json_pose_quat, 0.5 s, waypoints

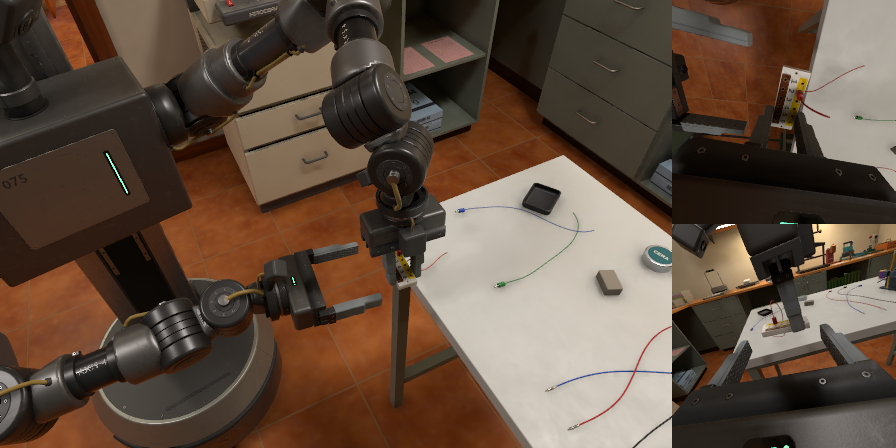R 519 333 88, 25 97 -6, 97 -25 0, 96. L 556 385 92, 9 -2 -100, 26 97 1, 30. Camera 899 96 672, -61 32 -72, 53 84 -7
{"right": {"position": [0.519, 0.333, 0.088], "rotation": [0.418, -0.576, -0.446, -0.543], "gripper": 0.096}, "left": {"position": [0.556, 0.385, 0.092], "rotation": [0.048, 0.129, 0.991, -0.004], "gripper": 0.030}}

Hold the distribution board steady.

{"right": {"position": [0.525, 0.354, 0.087], "rotation": [0.417, -0.576, -0.446, -0.543], "gripper": 0.093}, "left": {"position": [0.556, 0.386, 0.092], "rotation": [0.048, 0.128, 0.991, -0.004], "gripper": 0.000}}
